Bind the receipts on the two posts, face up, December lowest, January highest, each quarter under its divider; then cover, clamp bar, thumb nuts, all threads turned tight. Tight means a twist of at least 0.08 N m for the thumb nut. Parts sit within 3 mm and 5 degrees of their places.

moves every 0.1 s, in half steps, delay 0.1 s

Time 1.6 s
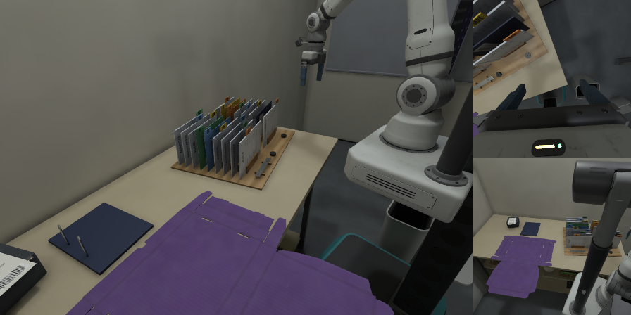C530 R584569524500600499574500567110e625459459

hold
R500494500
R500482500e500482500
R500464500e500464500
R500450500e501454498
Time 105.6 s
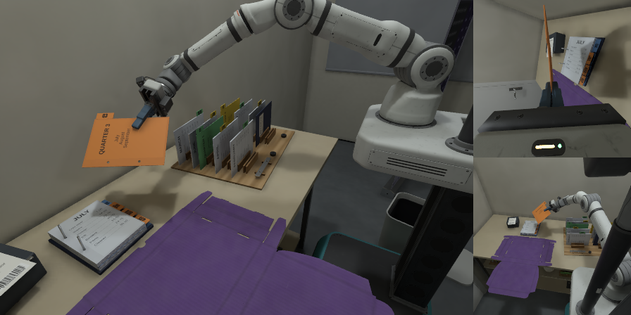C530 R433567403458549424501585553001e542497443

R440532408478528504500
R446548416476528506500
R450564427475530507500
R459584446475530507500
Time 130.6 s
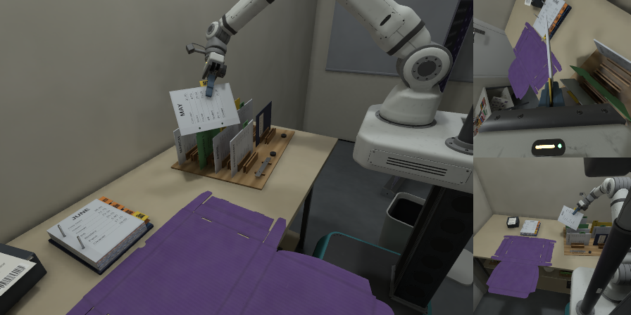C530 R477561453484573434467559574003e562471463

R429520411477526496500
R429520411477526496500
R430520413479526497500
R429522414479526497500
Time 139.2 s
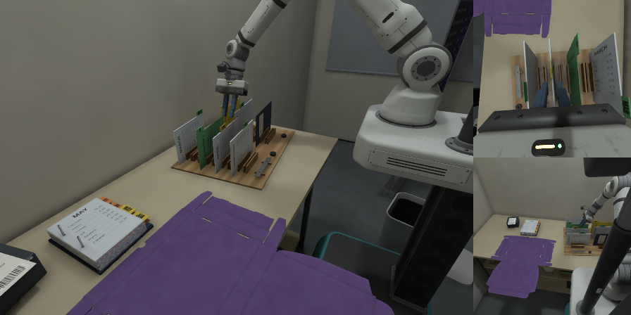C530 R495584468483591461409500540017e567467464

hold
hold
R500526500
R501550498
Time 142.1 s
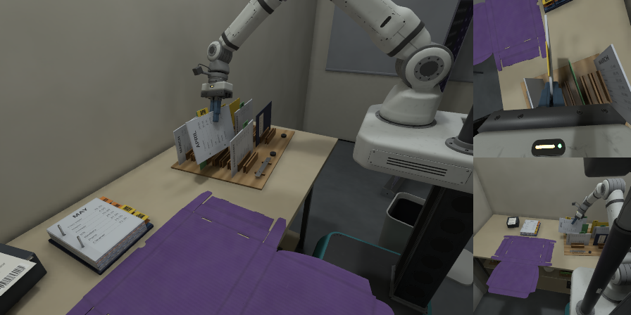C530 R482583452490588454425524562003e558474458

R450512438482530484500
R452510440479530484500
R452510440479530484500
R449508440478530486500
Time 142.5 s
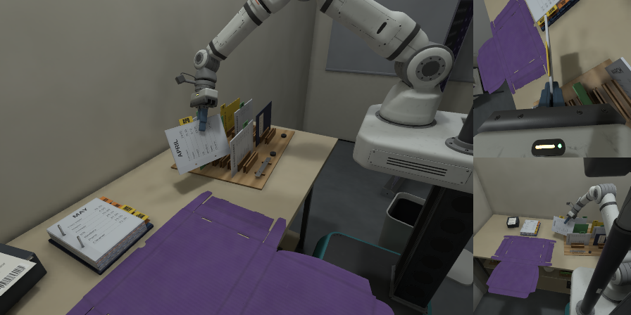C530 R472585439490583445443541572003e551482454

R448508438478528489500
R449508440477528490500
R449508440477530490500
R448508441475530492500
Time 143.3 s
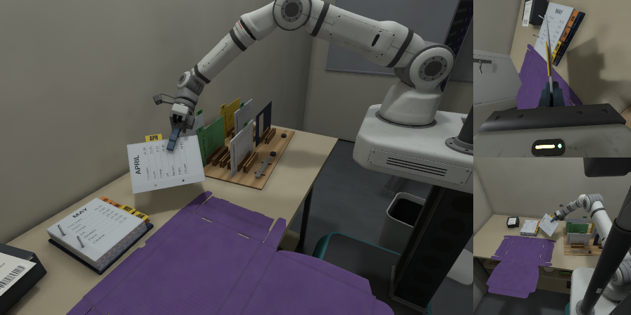C530 R450589414475564428483571569003e542499446

R445508444474530499500
R445506444476530500500
R446508443475530502500
R445506441473530503500
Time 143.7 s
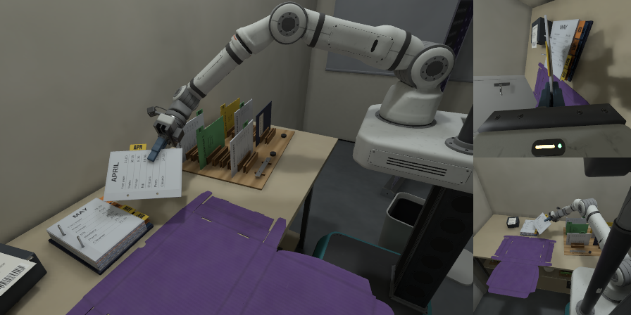C530 R439591401461552424498582557003e538507441

R445508444473530503500
R442506444475530505500
R444506446475530507500
R445508444475530507500
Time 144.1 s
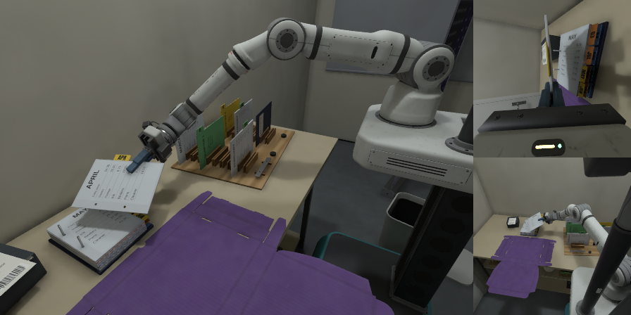C530 R428593389444537426508591540003e536516434

R447512448477530509500
R455528458478528510500
R467544471480526511500
R481550486484522510500
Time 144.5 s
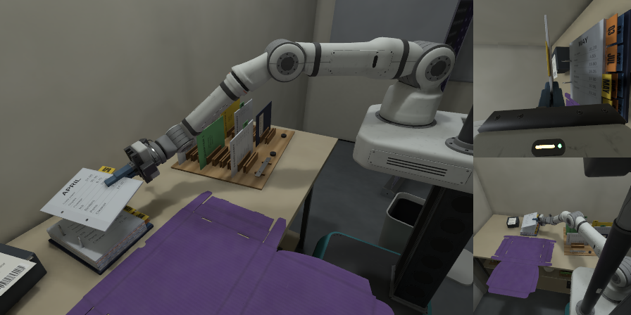C530 R417596378428522434509597522003e535530425

R491542498489516506500
R499526502495508503500
R499514502
R499504502499502502500
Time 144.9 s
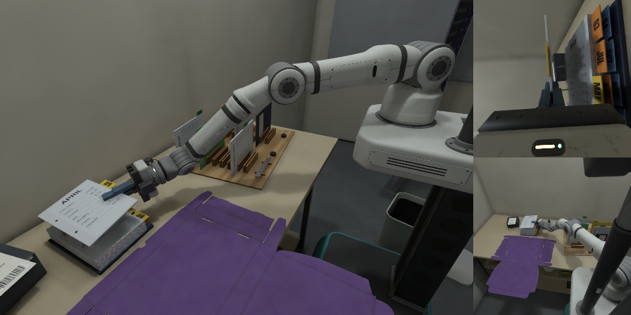C530 R414605376420513441507599513003e535542421

hold
hold
hold
R500498500
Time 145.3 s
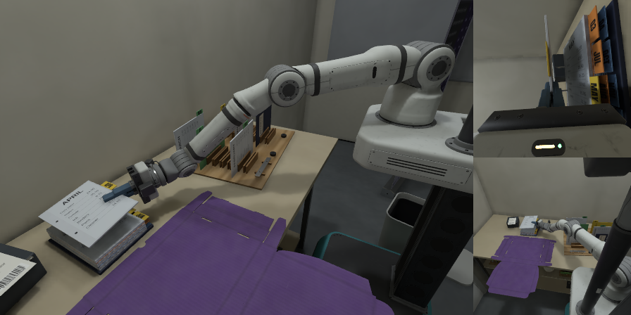C530 R414606376420513442507599512003e536543421

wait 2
R500500500
R500504500
R499508502
R499508502
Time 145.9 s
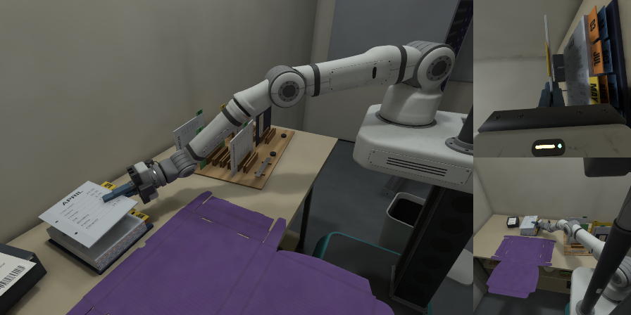C530 R414606376420513442507599512003e536543421

R500508500
R500510500
R501512498
R500512500
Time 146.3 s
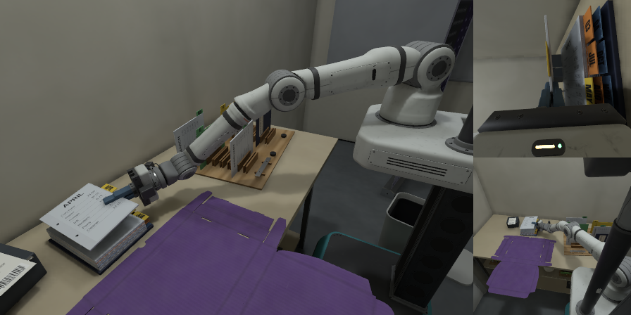C530 R414609377420513442507599512003e536546421

R500506500
hold
hold
hold
R500508500504500498500
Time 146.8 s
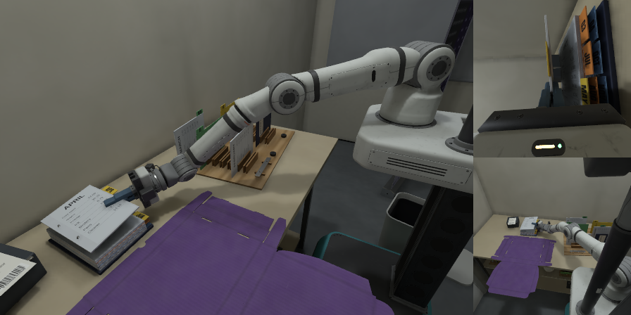C530 R414610377420513442507599512003e536549421

R500516500508500497500
R500520500508500497500
R498516499507500495514
hold
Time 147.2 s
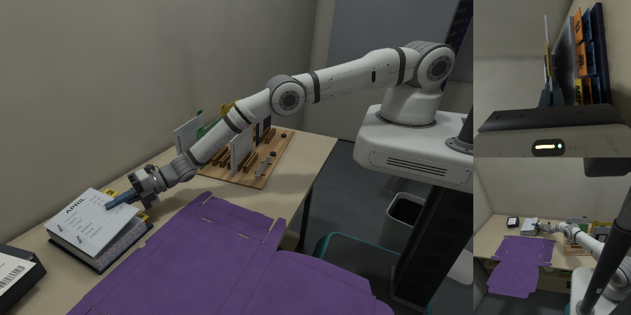C530 R414613376420517442509598517003e536550421

R500500500
hold
R507500501
R532500509
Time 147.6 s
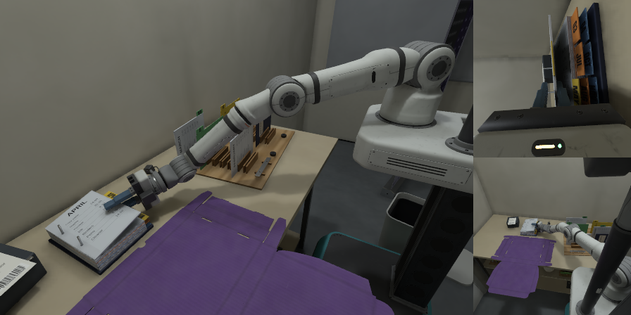C530 R414614376420519442510598518017e536550421

R562500520
R589498532
R597498534
R577496527
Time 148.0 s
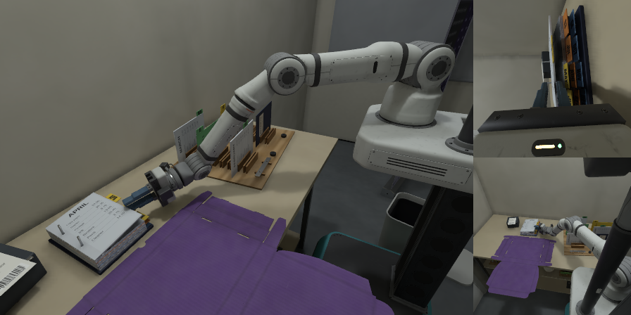C530 R427614381420519443510598518017e535535422

R549490516503498500500
R524466505510490504500
R513442503516484506500
R511422512522478508500
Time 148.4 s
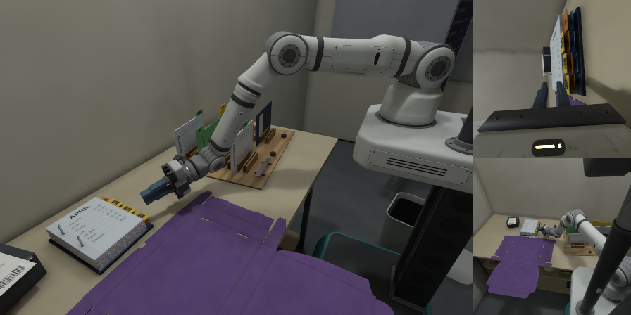C530 R437609384422520440508597522017e536523424

R515420526526476507500
R523424549526474507500
R532434570525476508500
R536442584525476508500
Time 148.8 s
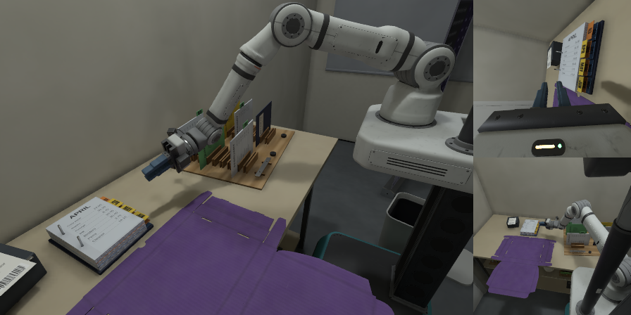C530 R441594392432527432497592539017e538507431

R537448588526476507500
R540454591526476507500
R540458594525476508500
R541462596525474508500
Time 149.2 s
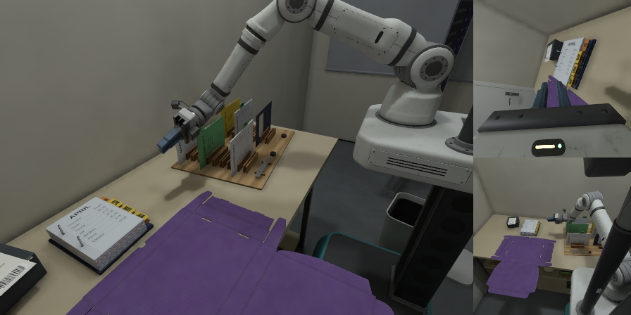C530 R448583410441536427484583554017e543494444

R541466596526474507500
R542470598526476507500
R542472601526476507500
R541476602526474507500
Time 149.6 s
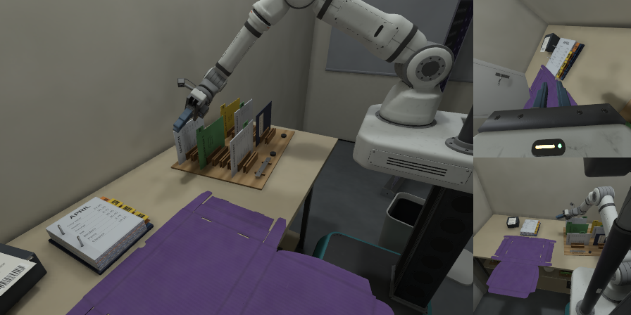C530 R457576430452546425469571563017e549486455

R543480603526474507500
R543486603525476508500
R543488603526476510500
R544492605527476508500
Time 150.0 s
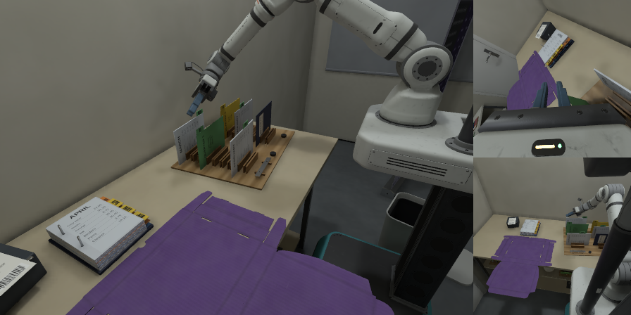C530 R465572451462556427454557568017e555482465

R544494605526476507500
R544498605526476507500
R541502605526474507500
R541504605526476507500
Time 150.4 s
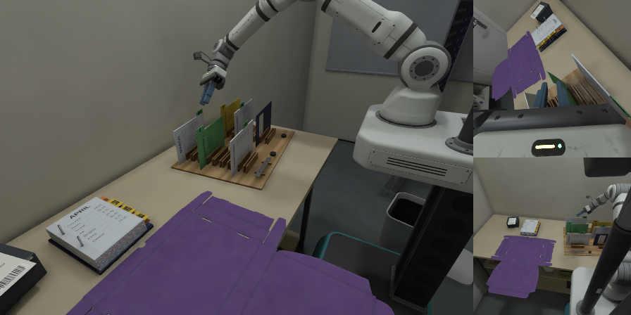C530 R474571473470567432439541568017e560481474

R541508605525476508500
R543510606525476508500
R543512606525478508500
R541512605523478507500
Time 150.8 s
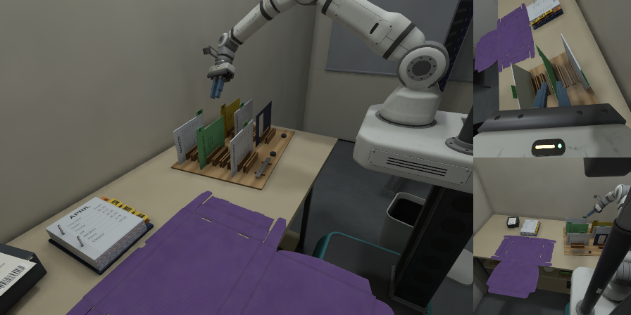C530 R482573495477577440425525562017e563483483

R541514605524478505500
R540518606524478505500
R540520604523478507500
R539524598522480508500
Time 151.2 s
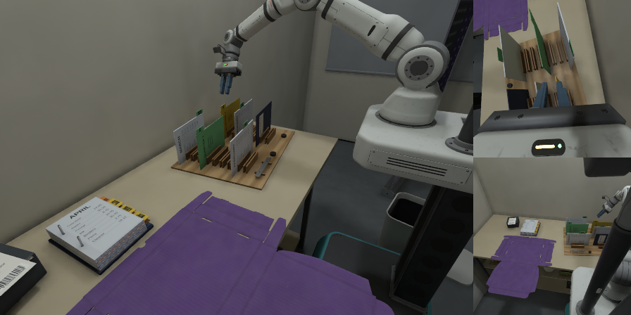C530 R490576517481585450415512552017e566488491

R533526590520482507500
R526530568517486504500
R517530544513490503500
R507520519509494502500
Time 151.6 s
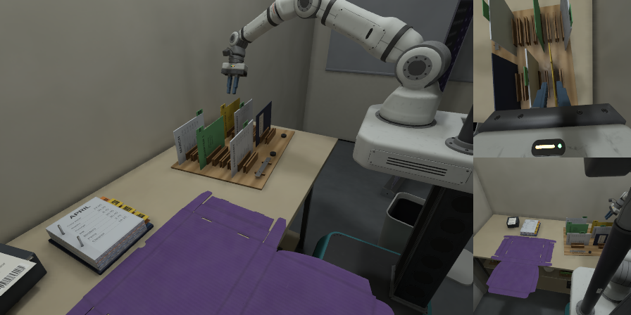C530 R496582534483590459409502542017e569493498

R502506507
hold
hold
hold
R500524500
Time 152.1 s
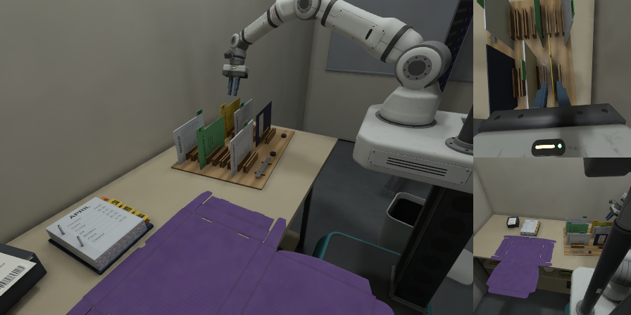C530 R497584536483591461409500540017e569494498

R500550500
R500570500
R498568499
R501558498
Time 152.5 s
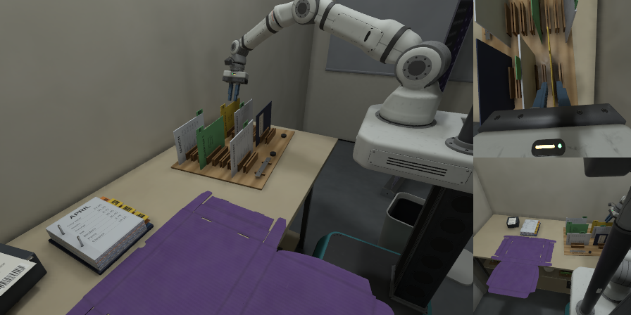C530 R497592536483591461409500540017e568499500

R500542500
R500524500
hold
hold
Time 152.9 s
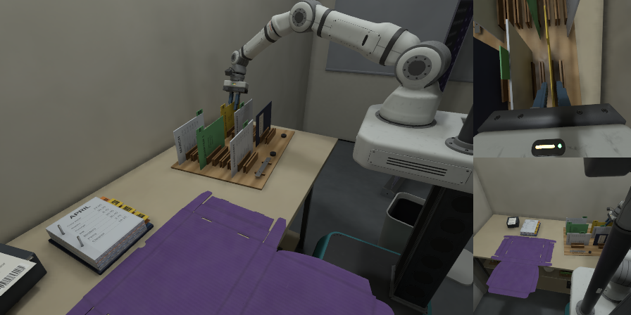C530 R497602536483591461409500540017e566504501

R501498498500500500483
hold
hold
hold
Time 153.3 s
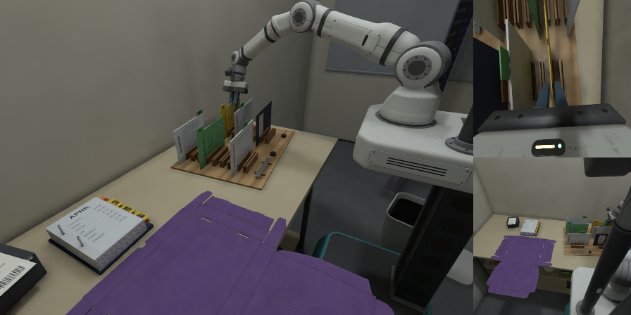C530 R497602535483591461409500540006e566504501

R502494501
R502470501
R500438500
R500410500
